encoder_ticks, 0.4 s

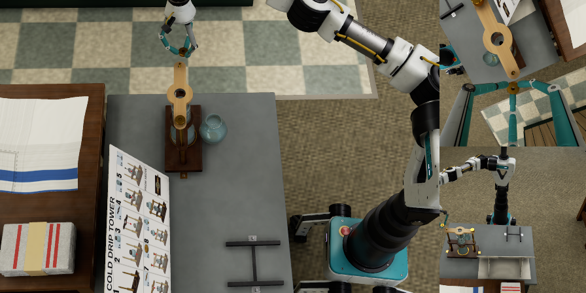R joints 105 29 -83 24 -93 106 -137, 729 -335 335, -4 9 -100, 68 -73 -9, 23, tips 0 -17 198, 16 10 199, -15 9 199. Torso joints 306. Camera 561 590 1614, 2 -44 -90, -99 -10 3
3242,2372,1103,2316,993,3253,492,23,0,-17,198,16,10,199,-15,9,199,306

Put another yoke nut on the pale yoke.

3242,2362,1102,2319,991,3251,490,8,0,-3,194,-4,-2,191,6,-3,191,306
